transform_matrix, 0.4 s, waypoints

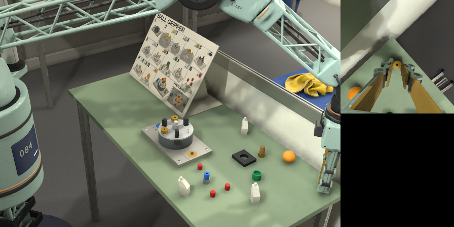R 1038 164 797, 0 0 -100, 0 -100 0, 23. Base. Camera 865 -923 1693, -23 80 -55, 96 28 1
matrix: 1.000 -0.001 0.004 1.038 -0.001 -1.000 0.002 0.164 0.004 -0.002 -1.000 0.797; gripper: 0.023
base: 0.000 0.000 0.000

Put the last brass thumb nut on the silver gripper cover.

matrix: 0.938 0.345 0.002 0.992 0.345 -0.938 0.005 0.174 0.004 -0.004 -1.000 0.854; gripper: 0.013
